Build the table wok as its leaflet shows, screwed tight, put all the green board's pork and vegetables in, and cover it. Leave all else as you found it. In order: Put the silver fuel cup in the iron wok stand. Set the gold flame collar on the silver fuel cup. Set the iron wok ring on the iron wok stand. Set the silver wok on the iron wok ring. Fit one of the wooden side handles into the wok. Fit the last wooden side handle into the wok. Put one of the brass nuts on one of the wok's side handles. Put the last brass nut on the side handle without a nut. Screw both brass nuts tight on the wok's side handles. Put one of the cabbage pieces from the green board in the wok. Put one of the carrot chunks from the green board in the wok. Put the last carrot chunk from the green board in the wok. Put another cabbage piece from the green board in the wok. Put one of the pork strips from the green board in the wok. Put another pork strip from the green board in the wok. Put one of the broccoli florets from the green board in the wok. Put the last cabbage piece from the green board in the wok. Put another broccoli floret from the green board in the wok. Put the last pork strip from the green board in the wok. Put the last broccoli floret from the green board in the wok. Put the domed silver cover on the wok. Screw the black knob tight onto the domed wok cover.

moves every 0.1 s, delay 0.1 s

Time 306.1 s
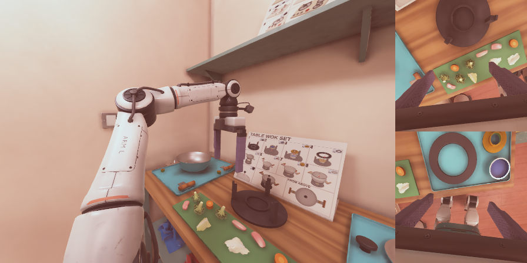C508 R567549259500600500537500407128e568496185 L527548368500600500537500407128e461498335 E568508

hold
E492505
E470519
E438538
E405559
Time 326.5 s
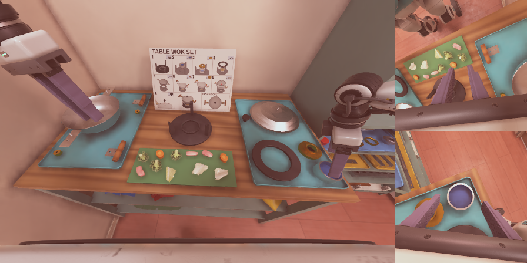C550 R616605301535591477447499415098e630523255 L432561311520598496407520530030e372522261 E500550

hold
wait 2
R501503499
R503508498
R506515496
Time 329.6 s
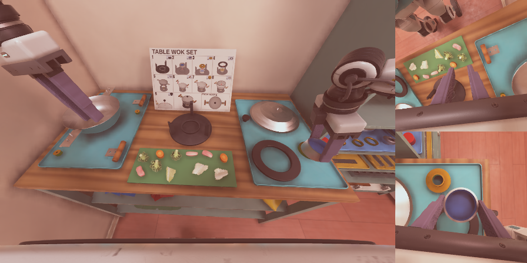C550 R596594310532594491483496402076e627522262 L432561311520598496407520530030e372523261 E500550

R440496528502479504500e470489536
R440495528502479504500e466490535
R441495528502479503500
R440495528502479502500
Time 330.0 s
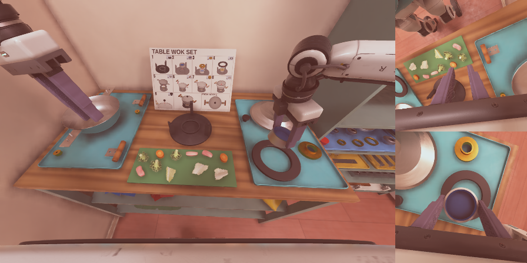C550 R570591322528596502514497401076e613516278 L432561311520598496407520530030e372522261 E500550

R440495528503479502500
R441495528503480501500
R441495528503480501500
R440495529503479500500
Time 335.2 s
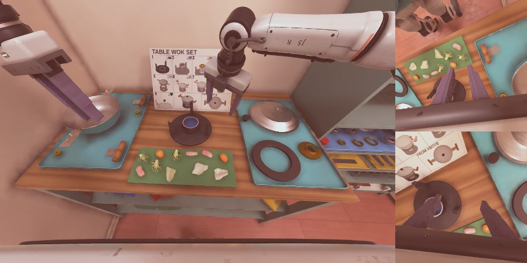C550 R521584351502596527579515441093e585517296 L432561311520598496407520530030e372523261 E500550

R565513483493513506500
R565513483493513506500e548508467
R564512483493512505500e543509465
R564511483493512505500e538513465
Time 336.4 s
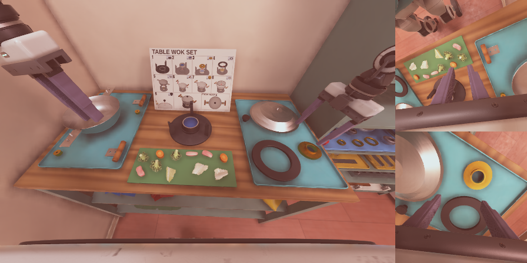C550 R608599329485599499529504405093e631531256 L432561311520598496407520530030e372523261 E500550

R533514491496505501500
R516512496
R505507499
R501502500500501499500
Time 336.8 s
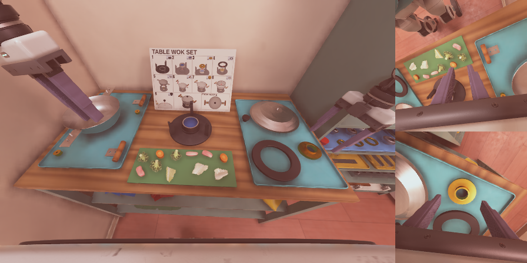C550 R620604325482598496523500403093e632533253 L432561311520598496407520530030e372523261 E500550

hold
hold
hold
R499504500500500500474
R498509499
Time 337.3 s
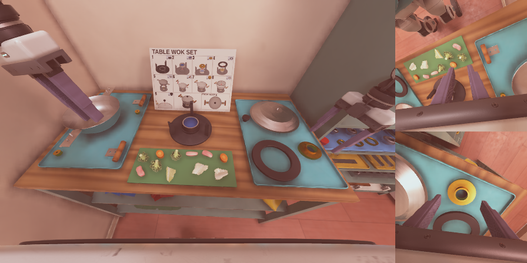C550 R620604325483598496522500402093e632533253 L432561311520598496407520530030e372523261 E500550

R497516498
R497521498500500499500e500501500
R497524499
R496523499501499500500
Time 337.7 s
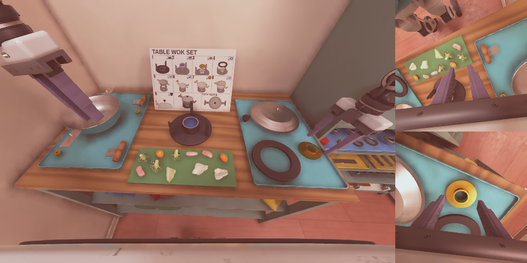C550 R619610325483598496522500402076e632534253 L432561311520598496407520530030e372522261 E500550

R497519499
R498511500
R499505500
hold
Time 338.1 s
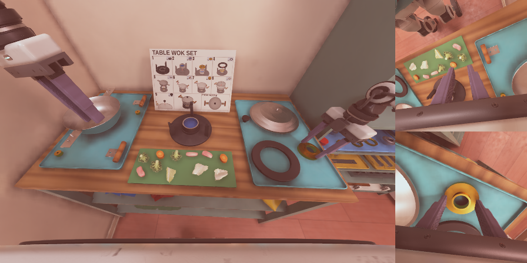C550 R618620324483599496523500403067e632536254 L432562311520598496407520530030e372523261 E500550

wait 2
R500499500500500500460
R500500500500500500460
R500500500500500500460
hold
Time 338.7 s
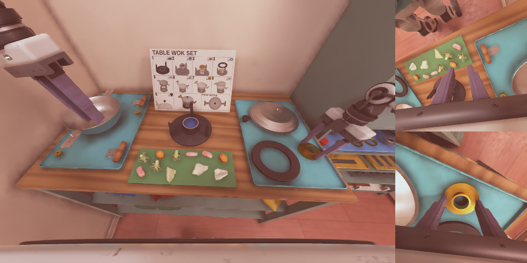C550 R618620324483599496523500403067e632537253 L432562311520598496407520530030e372523261 E500550

R500500500500500500460
R500500500500500500490
R500495500500500500490
R500486500500500500490
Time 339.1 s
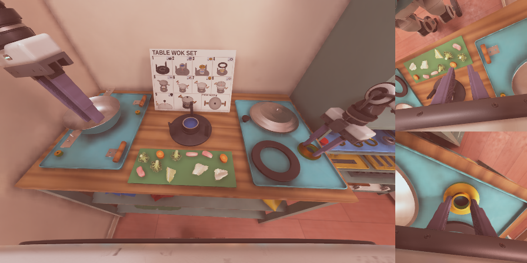C550 R618620324483599496523500403044e632537253 L432562311520598496407520530030e372523261 E500550

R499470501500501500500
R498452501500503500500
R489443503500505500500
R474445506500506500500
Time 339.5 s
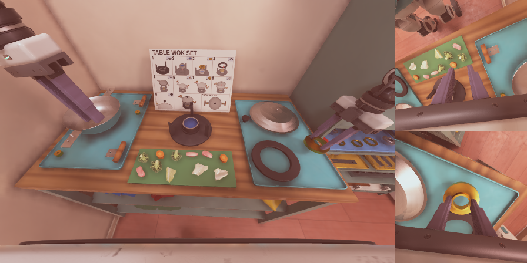C550 R617604325483599497520501402044e632534252 L432562311520598496407520530030e372523261 E500550

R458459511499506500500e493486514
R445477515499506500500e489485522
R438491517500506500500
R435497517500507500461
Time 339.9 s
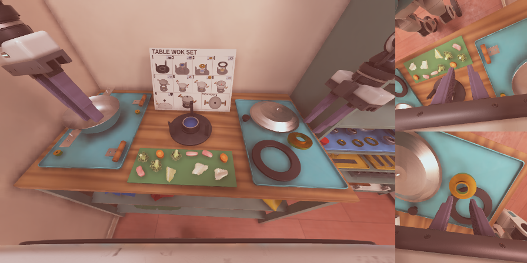C550 R597588330484599498510500401034e630527257 L432561311520598496407520530030e372523261 E500550

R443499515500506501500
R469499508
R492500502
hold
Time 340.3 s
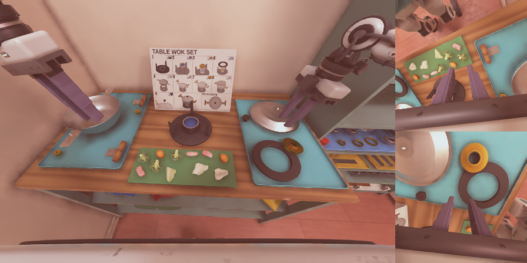C550 R579588335484599499504500400026e624525268 L432561311520598496407520530030e372523261 E500550

hold
hold
R506503499501496499540
R516507497501490497540
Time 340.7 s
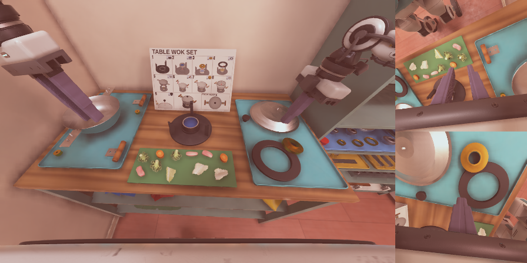C550 R579588334483599500505500400000e624525268 L432561311520598496407520530030e372523261 E500550

R529513494502483494540
R539518492503476492540
R542522491503473491537
R539523492501474491500
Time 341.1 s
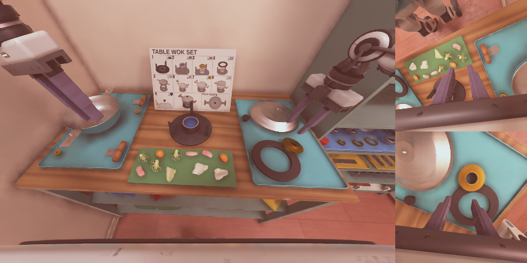C550 R593594332493600500533502406058e626527264 L432561311520598496407520530030e372523261 E500550

R527520495500484494500
R513516498
R505509499500499499500
hold
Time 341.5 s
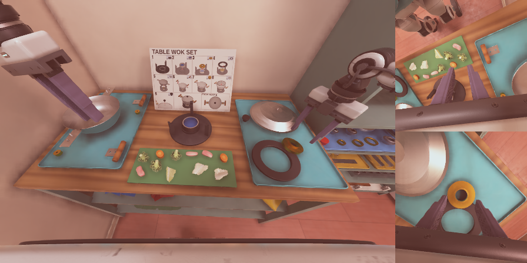C550 R602602330500600499551500414067e629530260 L432561311520598496407520530030e372523261 E500550

hold
hold
R499503500
R499508500
R500516500
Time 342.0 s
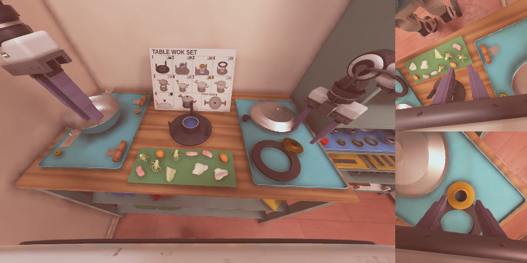C550 R602603330500600500552500414067e629531260 L432561311520598496407520530030e372523261 E500550

R500522500
R500525500501501500500
R500524500e500504500
R500518499e499502502
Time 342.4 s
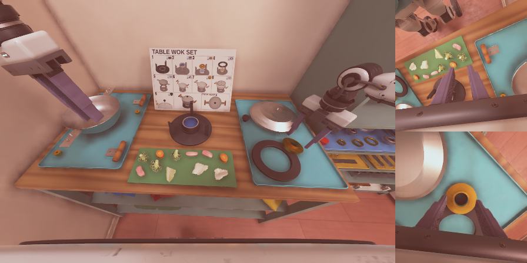C550 R602612330500600500551500414067e629533260 L432561311520598496407520530030e372523261 E500550

R500511500e499501502
R500505500
hold
R500500500
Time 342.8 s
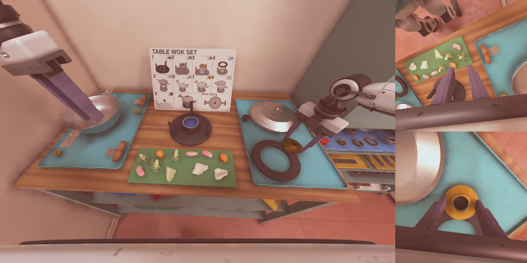C550 R602617330500600500551500414067e628534261 L432561311520598496407520530030e372523261 E500550

hold
R500500500500500500460
R500500500500500500460
R500500500500500500460
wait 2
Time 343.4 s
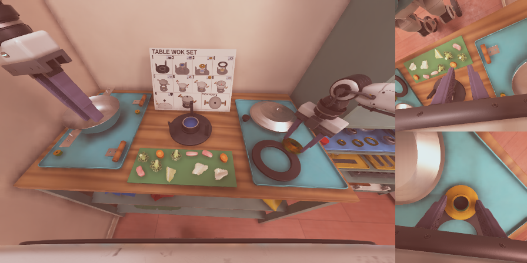C550 R602617330500600500551500414061e628534261 L432561311520598496407520530030e372523261 E500550

R500500500500500500460
R500500500500500500490
R500500500500500500490
R500498500500500500490
R498491500
R493483502500499500500
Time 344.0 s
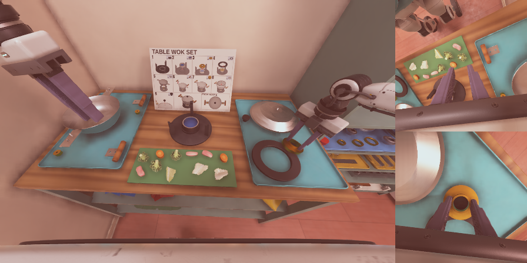C550 R602617330500600500551500414044e628534261 L432561311520598496407520530030e372523261 E500550

R478477506501496500500
R461473510501492500500
R449475513501489500500
R444480515502487500500
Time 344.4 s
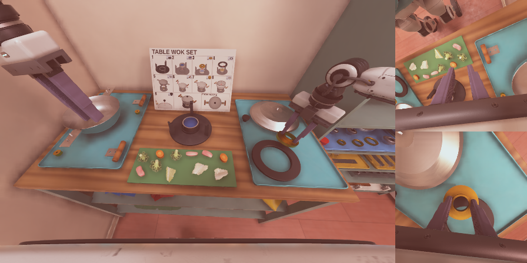C550 R590606333500600502558501418044e626531264 L432561311520598496407520530030e372523261 E500550

R442483515503486500500e476490531
R442483515503487500500e473487530
R442483515502487500500
R443483515502486499500
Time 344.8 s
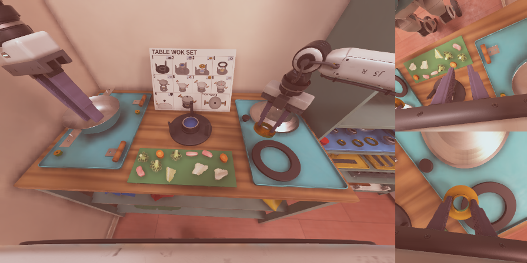C550 R565599339500600505573503432044e616526278 L432561311520598496407520530030e372522261 E500550

R442483515503486499500
R442484514503487499500
R442483515503487499500
R443483515503486499500
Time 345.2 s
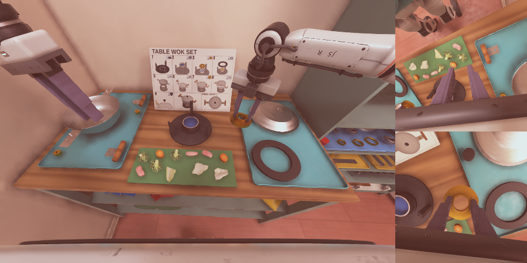C550 R540592345501600508585503448044e599523291 L432561311520598496407520530030e372522261 E500550

R443483515503486499500
R442483515503487499500
R442483515503487499500e446491511
R443486515503487499500e444493507
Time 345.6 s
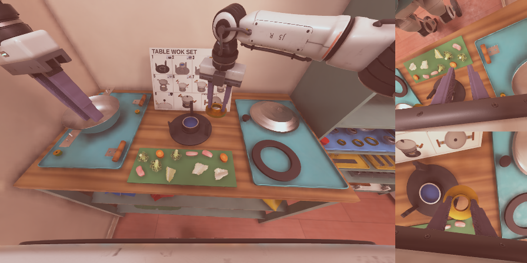C550 R514585352501599511594503467044e577520299 L432561311520598496407520530030e372522261 E500550

R446501514503486499500e445502504
R451518513503486498500
R468537510504487498500
R485547506504489499500
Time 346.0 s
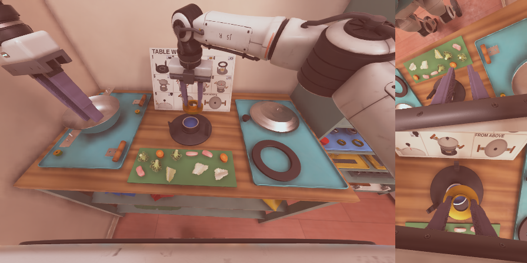C550 R492587357501599515599501487044e553521301 L432561311520598496407520530030e372523261 E500550

R497541502502493500500
R501526501500496500500
R501512500
hold
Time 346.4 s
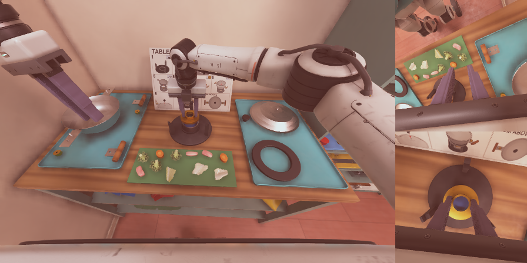C550 R490602358500599517600500496044e550529302 L432561311520598496407520530030e372522261 E500550

R501500500
hold
hold
hold
R500504500
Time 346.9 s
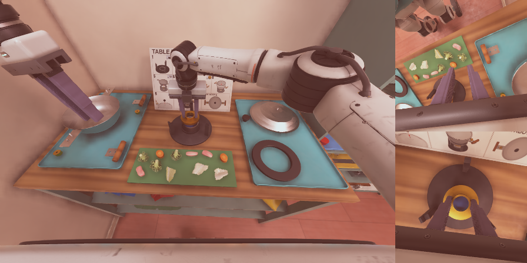C550 R490603358500599517600500497044e550530302 L432561311520598496407520530030e372523261 E500550

R501509500
R501512499
R501511499
R500509500
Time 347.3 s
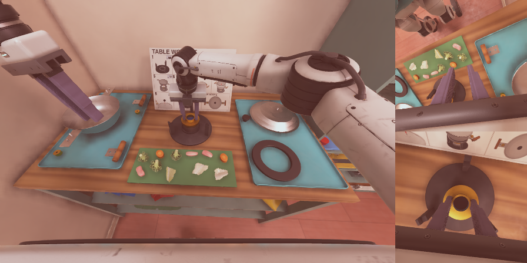C550 R490607358500599517600500496044e550532302 L432561311520598496407520530030e372523261 E500550

R500507501
R500506500
R500506500
hold
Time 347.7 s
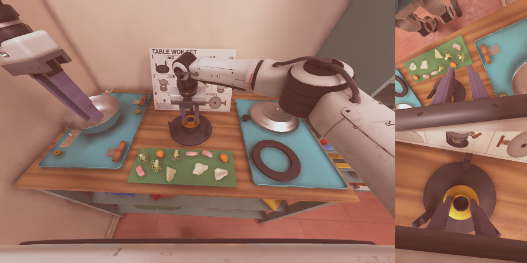C550 R491610358500599517600500497044e550533302 L432561311520598496407520530030e372523261 E500550

hold
R500501500
hold
R500501500500500500518
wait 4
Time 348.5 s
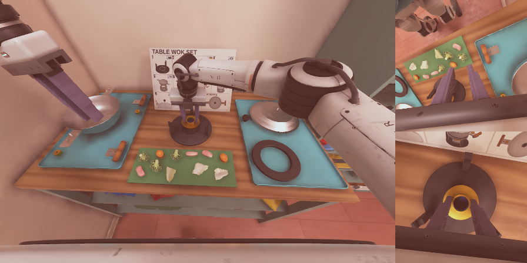C550 R491611358500599517600500496056e550534302 L432561311520598496407520530030e372523261 E500550

hold
R500499500
R500491500
R501480499
R505465497500499500500
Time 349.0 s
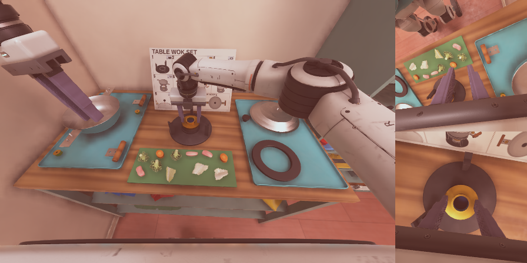C550 R491610358500599517600500497062e550533302 L432561311520598496407520530030e372523261 E500550

R514455493499497499500
R530462485499496499500
R545477477498496500500
R553493473498496500500
